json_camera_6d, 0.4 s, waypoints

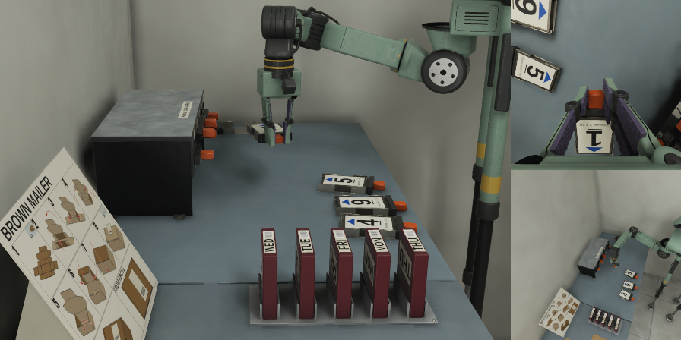R 50 -74 1524, 0 94 33, -97 8 -24, 23. Base. Camera 549, 0 -95 -32
{"arm": {"position": [0.050, -0.074, 1.524], "rotation": [0.251, 0.317, -0.915, -0.968, 0.084, -0.236], "gripper": 0.023}, "base": [0.000, 0.000, 0.000]}

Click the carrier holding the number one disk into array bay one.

{"arm": {"position": [0.063, -0.072, 1.485], "rotation": [0.821, 0.189, -0.539, -0.571, 0.270, -0.775], "gripper": 0.012}, "base": [0.000, 0.000, 0.000]}
